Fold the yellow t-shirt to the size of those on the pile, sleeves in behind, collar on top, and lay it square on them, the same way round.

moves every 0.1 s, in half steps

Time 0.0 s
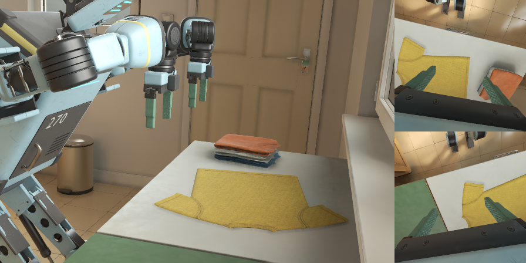C514 R483568559501600500526499596110e441527496 L506569637500600500526500597110e489528711

R500500500500500500496 L500500500500500500496
R502506502500504500500 L502506500500496500500
R502516504500512500494 L504514502500490500493
R504524504500518500500 L504524504500486500500
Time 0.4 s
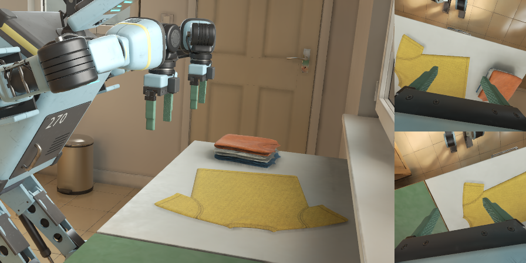C514 R483570560501600500532499595102e441528496 L507571637500600500521500598100e489528711

R506528504500520500493 L506528504500482500494
R506532506500522500500 L506532506500480500500
R506534508500526500493 L506534506500478500493
R508538508500528500500 L508538506500476500500
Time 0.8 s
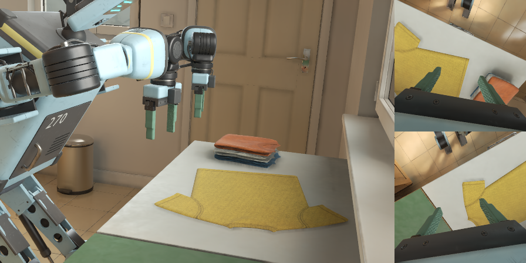C514 R484578561500600500549500587088e443530496 L508578638500600500505500600087e489532713

R508542508500530500492 L508540506500474500492
R508542508500532500500 L510542506500474500500
R508544508500532500493e510510506 L510544508500474500491e498512508
R510546508500534500500 L510544508500472500500
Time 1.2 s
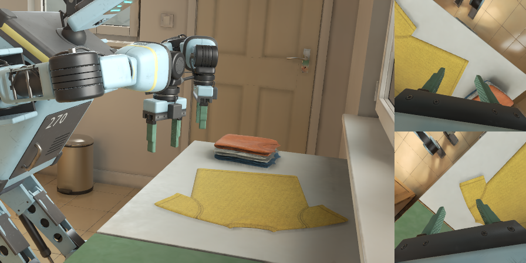C514 R486587563500600500569500573073e445533498 L510588640500600500484500599070e489535714

R510546510500534500492 L508544506500470500492
R508546510500534500500 L508546506500470500500
R508544508500534500493 L510544506500472500493
R508544508500534500500 L508544508500472500500
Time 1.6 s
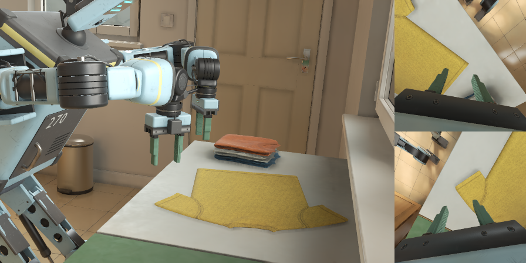C514 R488598565500600500586500552058e448538499 L512598641500600500463500593055e489539715

R508544508500532500493 L510542506500474500494
R508540508500530498500 L508540506500474500500
R508538508500528498495 L508538506500476500494
R508534508500526500500 L508534506500478500500
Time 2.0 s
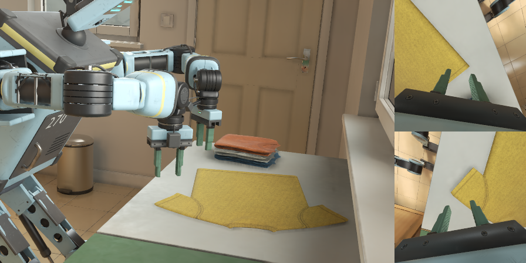C514 R490606567500600500595500531046e450542501 L514607643500600500446500584043e490543715

R506532508500522500497e508510510 L506530506500480500497e502506502
R506528506500520500500e506508506 L506528504500482500500
R504524504500518500500e506512506 L506524504500484500500
R502518502500512500500e504510504 L502516502500490500500
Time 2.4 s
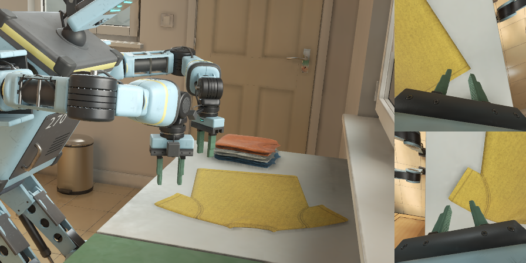C514 R491613568500600500599500517043e452545503 L515613644499600500435499576040e490545715

Re500502500 L500506502
L500500500
hold
hold
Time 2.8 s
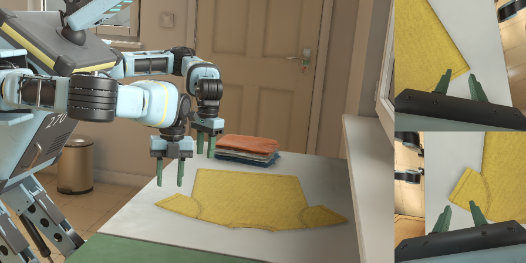C514 R491613568500600500599500516043e452545503 L515613644500600500435500576040e490545715

R500506500 L502506498
R500514502 L502514498
R500522502 L502524498
R500528504 L502530498
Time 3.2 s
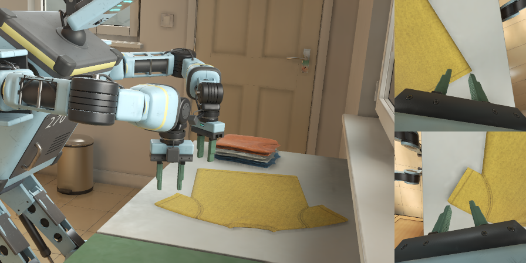C514 R491616568500600500599500516043e452546504 L516617643500600500435500576040e490547715

R500532504 L502532498
R500532502 L502532498
R500530502 L502530498
R500526502 L502524498
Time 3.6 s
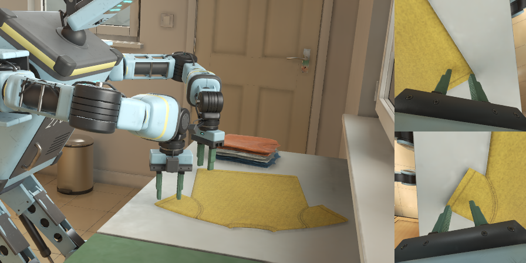C514 R491623569500600500599500516043e453550504 L516623643499600500435499576040e491550714

R500516502 L500516498
hold
hold
R500500500
R500502500 L500502502
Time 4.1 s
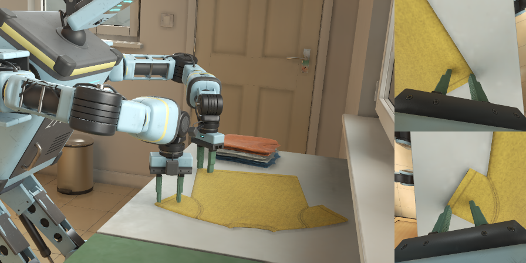C514 R491625569500600500599500516043e453552505 L516625643500600500435500576040e491551713

R500504500 L500504502
R500506500 L500506500
R500506500 L500506500
R500506500 L500506500
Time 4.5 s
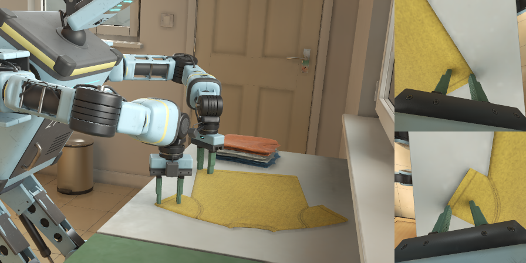C514 R491626569500600500599500516043e453552505 L516626643500600500435500576040e491552713

R500506500 L500508500
R500506500 L500508500
R500508500 L500508500
R500508500
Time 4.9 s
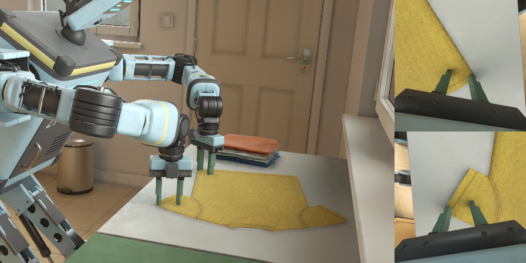C514 R491627569500600500599500516043e453553505 L516626643500600500435500576040e491552713

R500508500500500500497 L500506500
R500508500500500500509
hold
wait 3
R500508500500500502494 L500506500500500500493
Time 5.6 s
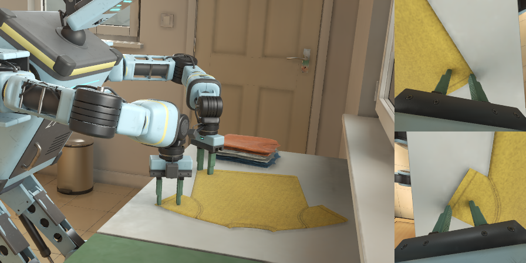C514 R491627569501600500599499516041e453553505 L516626643500600500435500576040e491552713

R502506500 L502506498
R504506500500500500490 L502506498500500500494
R504506500 L504506496
R506506500500502500495 L504506496500500500496
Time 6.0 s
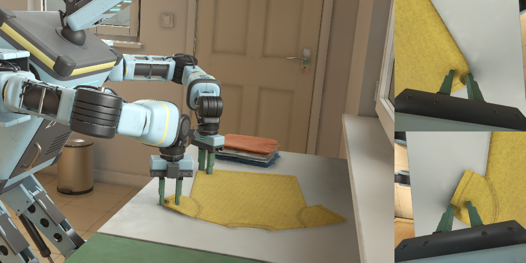C514 R492627569500600500599500516031e454553505 L517626642500600500435500576029e491552713

R506506500 L504506496
R506506500500500500495 L504506496500500502495
R506506500 L504508496
R506506500500500500496 L504506496500500500496
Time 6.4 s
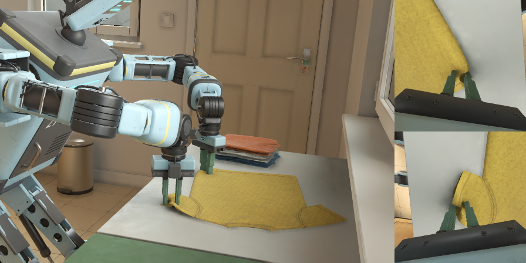C514 R493627569500600500599500516022e454553506 L517626641500600500434500576020e492552712

R506506500 L504506496
R506506500500500500494 L504506496500500500495
R508508500 L504506496
R506506500500500502497 L504506496500500500497
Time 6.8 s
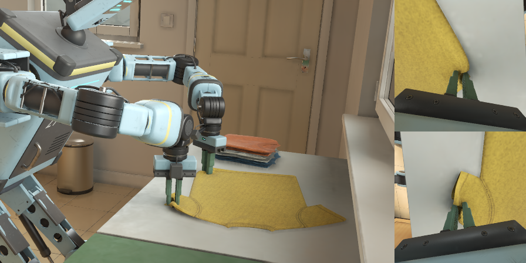C514 R494627570500600500599499516012e454553506 L518626641500600500434500576012e492552711

R506506500 L504506496
R506506500498500500497 L504506496500500500497
R506506500 L506506496
R506506500 L504506496
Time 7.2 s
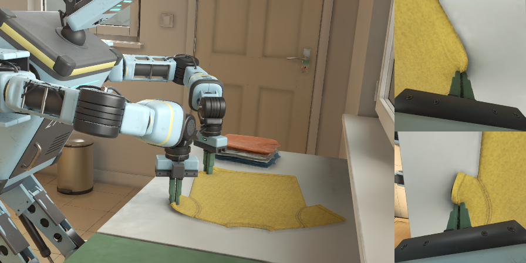C514 R495627570500600500599500516003e455553507 L519626640500600500434500576003e493552710

hold
hold
R502508498
hold
R502506498
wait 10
R502508498
hold
R502506498
hold
hold
hold
hold
hold
hold
hold
hold
R500508498
hold
R502506498
hold
hold
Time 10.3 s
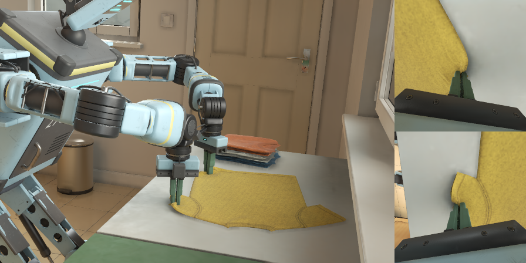C514 R496627570500600500599500516003e455553508 L519626640500600500434500575003e493552710

hold
hold
hold
R500508498
hold
hold
R502506498
hold
hold
hold
hold
R500508498
hold
hold
R502506498
hold
hold
hold
R500508498
hold
R500506498
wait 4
R502502498 L502502500
R500496500 L500496500
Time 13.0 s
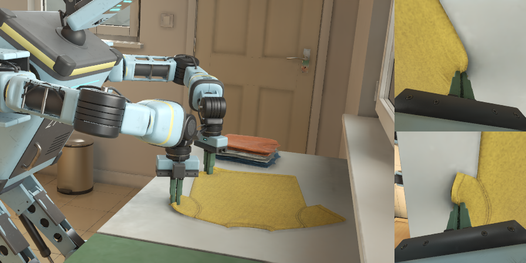C514 R496627570500600500599500516003e455553508 L519626640500600500434500576003e493552710

R492494504500502500500 L496496502500502500500
R482494507500504500500 L490496504500504500500
R474492511500506500500 L486492505500504500500
R471488513500506500500 L484488507500506500500
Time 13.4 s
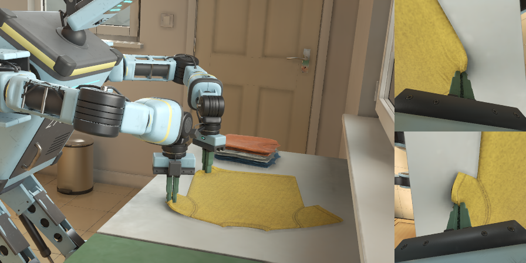C514 R492625571500600500599500513003e455553507 L517625640500600500436500577003e492552711

R467490515500506500500 L482492509500506500500
R463496517500508500500 L480498511498506502500
R459500518500508500500 L480500511500508502500
R459502518500508502500 L478500511500508500500
